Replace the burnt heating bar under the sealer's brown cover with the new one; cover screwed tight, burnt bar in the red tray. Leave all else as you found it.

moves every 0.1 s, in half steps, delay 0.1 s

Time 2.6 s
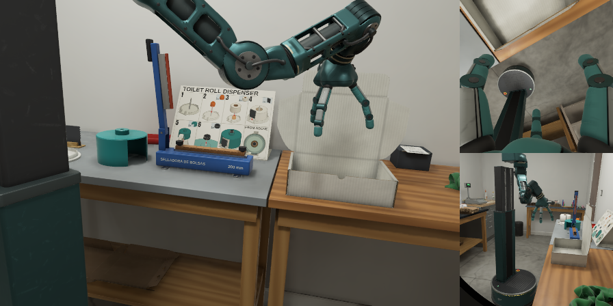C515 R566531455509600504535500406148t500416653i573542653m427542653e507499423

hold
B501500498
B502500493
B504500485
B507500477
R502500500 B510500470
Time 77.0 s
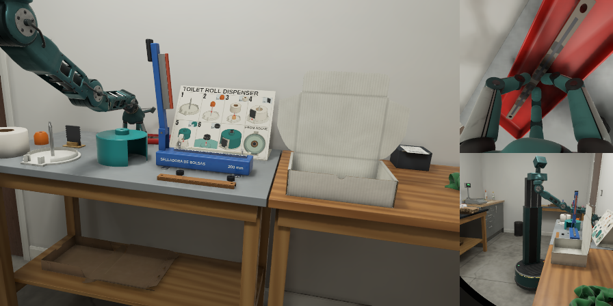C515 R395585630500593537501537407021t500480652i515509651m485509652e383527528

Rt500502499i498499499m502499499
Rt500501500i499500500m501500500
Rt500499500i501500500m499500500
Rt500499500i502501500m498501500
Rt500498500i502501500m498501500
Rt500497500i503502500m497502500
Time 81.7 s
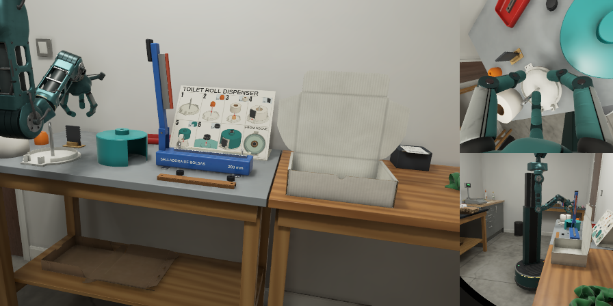C515 R365546553486587547524549416042t500471653i526515653m475514653e369539456

R483502465500496502500
R493502487
hold
R500500500
hold
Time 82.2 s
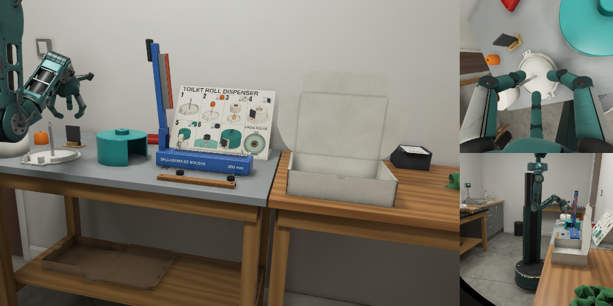C515 R360546544484586548527550418042t500471653i526515653m475514653e368538446

B500500498
B500500490
B500500476
R502500501 B500500460
B500500447
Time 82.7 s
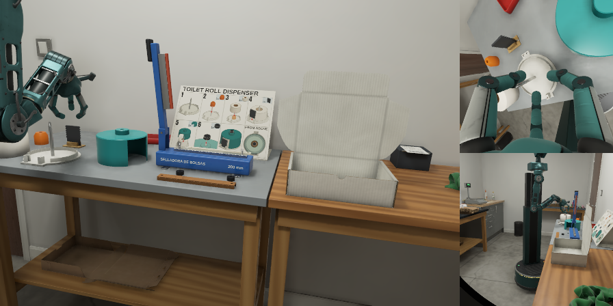C515 R362546544484587548526550417042t500471653i526515653m475514653e368538445

B500500436
B500500429
B500500425
B500500424
B500500425
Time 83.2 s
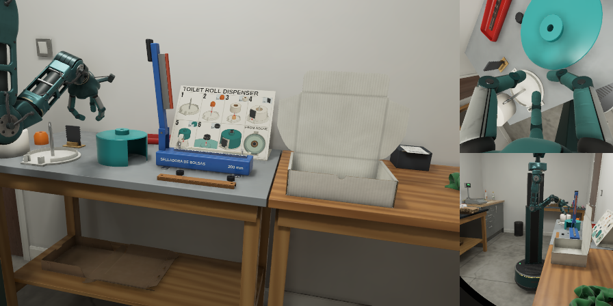C515 R384546538496587550506550414042t500471653i526515653m475514653e366538442

B500500429
B500500436
B500500446
B500500459
B500500474
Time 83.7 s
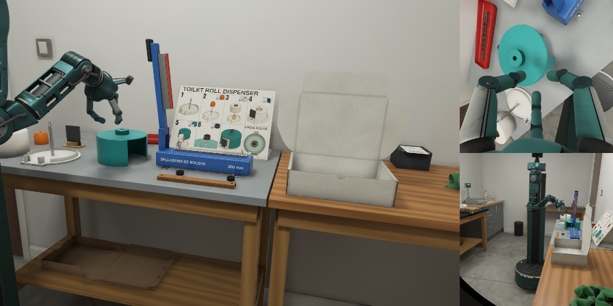C515 R404546528508587549484550415042t500471653i526515653m475514653e363538438

B500500488
R498500500 B506500498
B516500501
B529500501
B541500501
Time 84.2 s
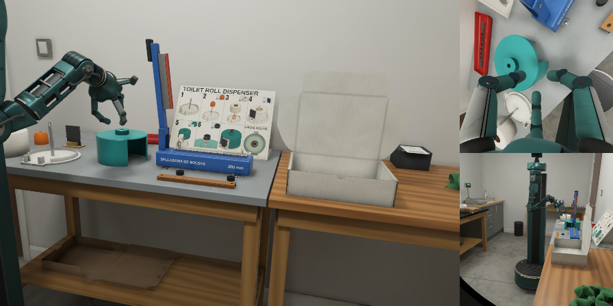C515 R409546525511587549481550416042t500471653i526515653m475514653e365538437

B552500501
B560500501
B565500500
B568500500
B567500500
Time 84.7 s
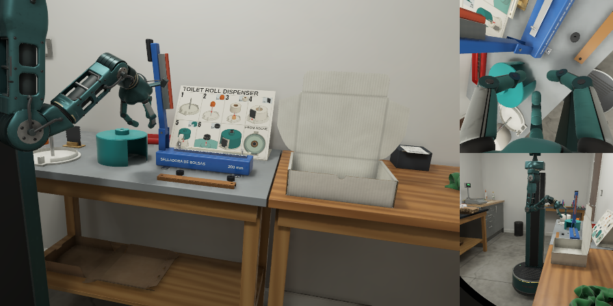C515 R437546519511587549481550416042t500471653i526515653m475514653e391538431

B563500500
B558500500
B550500500
B540500501
B529500501
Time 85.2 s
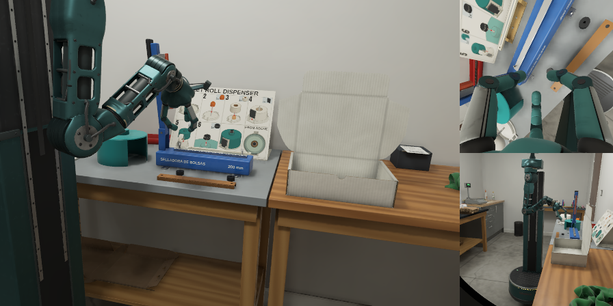C515 R468546512510587549480550416042t500471653i526515653m475514653e422538424

B516500500
hold
hold
hold
hold
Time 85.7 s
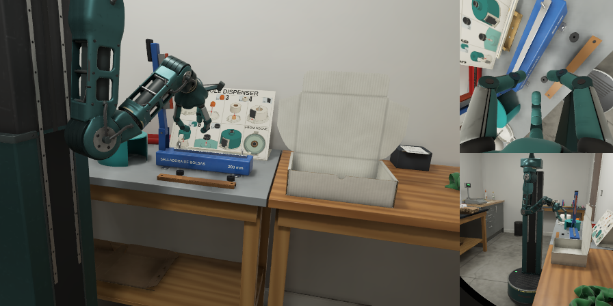C515 R476546510511587549481550416042t500471653i526515653m475514653e430538422

hold
hold
hold
hold
hold
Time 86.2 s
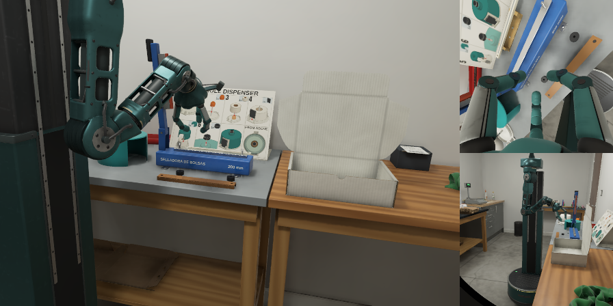C515 R476546510511587549480550416042t500471653i526515653m475514653e430538422

hold
R505504513496500501500
R510508532490500502500
R520516563483500504500
R527522590475500506500
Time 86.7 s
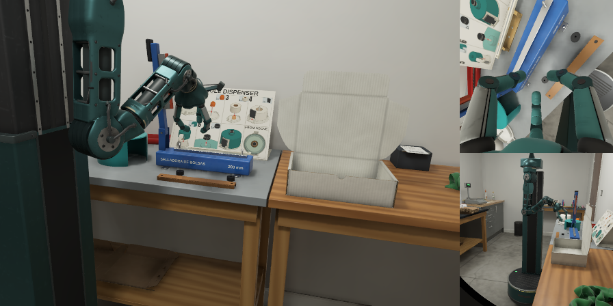C515 R476547513510588546480547414042t500471653i526515653m475514653e433539426

R532526610468500506500
R534526619467500506500
R534528619467498506500
R533528615467498506500
R532532610470500505500
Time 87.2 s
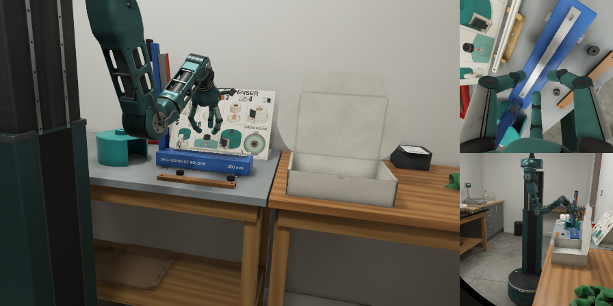C515 R484554539504598521479521405042t500471653i526515653m475514653e452533459

R530534602477500506500
R525542591484500504500
R523546581492500502500
R516542562496500501500
R511532543
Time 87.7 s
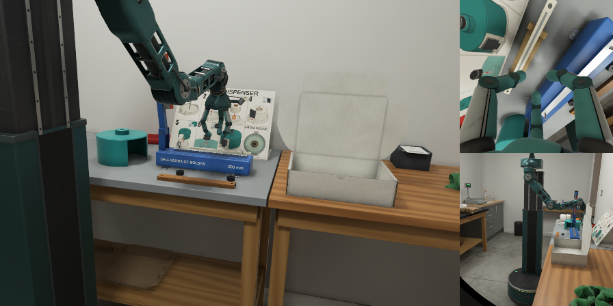C515 R491564564500600500478500402042t500471653i526515653m475514653e461514487

R505520521
hold
hold
hold
R502516500501500498500
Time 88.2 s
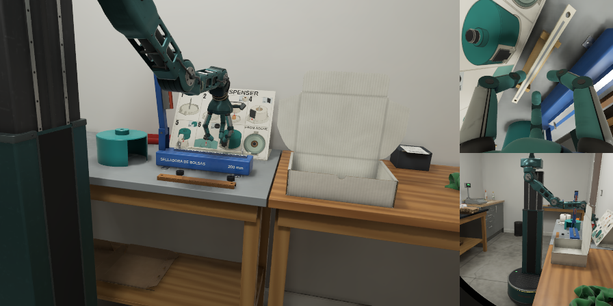C515 R492568570499600500478500402042t500471653i526515653m475514653e463508492

R502532501
R500546500
R500546500
R500540500
R502530500
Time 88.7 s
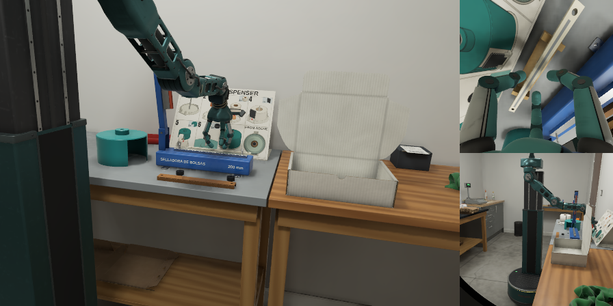C515 R492576570500600500478500402042t500471653i526515653m475514653e463508493

R500518500
hold
hold
hold
Rt500506500i495497500m505497500
Rt500511500i490494500m510494500
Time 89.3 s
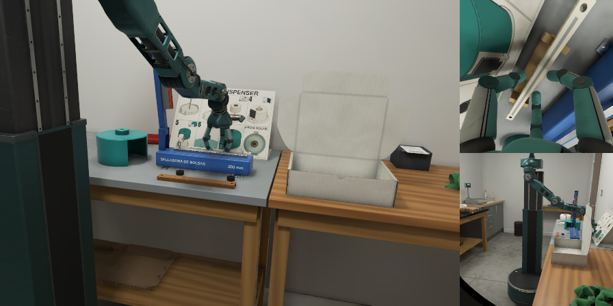C515 R493581570501600500478500402042t500471653i526515653m475514653e464506494

Rt500503499i497498499m504498499
Rt500505498i493496497m507496497
Rt500504500i496498500m504498500
Rt500502500i498499500m503498500
Rt500503499i497498499m504498498
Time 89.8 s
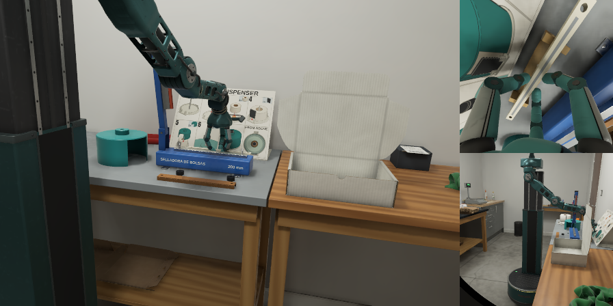C515 R493581570500600500478500402023t500479652i517510651m483510652e464506494

hold
R502492500t500505498i495497498m505497498
R502476500i496498499
R500450500
R499426496
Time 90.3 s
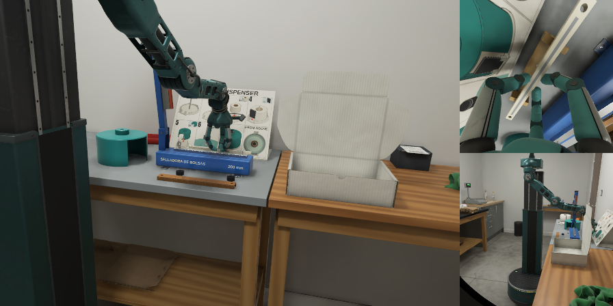C515 R493579570500600500478500402020t500479652i515509651m485508651e464507493

R494422477
R488436445
R480462414
R477482394
R476496389
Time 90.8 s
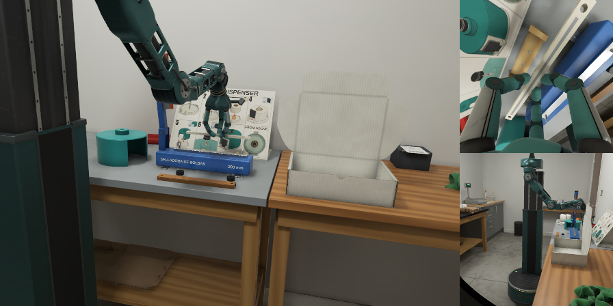C515 R491562561501600501478501402019t500479652i515509651m486508651e460518483

R477502392
R481510418
R490520453
R498520482
R499512496
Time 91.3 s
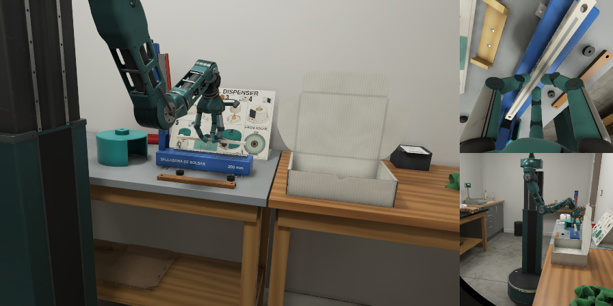C515 R486563538501600501478501402019t500479652i515509651m486508651e454530465

R500504500
hold
hold
R498500499502498500500
R498502499503496497500i498497499m502497499
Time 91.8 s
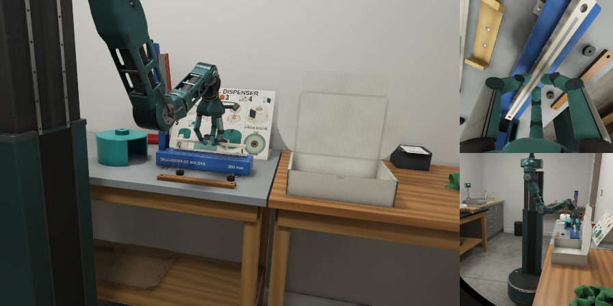C515 R486565537501600500479500402019t500479652i515509651m486508651e454531465

R498504499i498497499m502497499
R500506500i498497499m503497499
R500512500i498497499m503497499
R500516500i498497498m503497498
R500516500i498497499m502497498
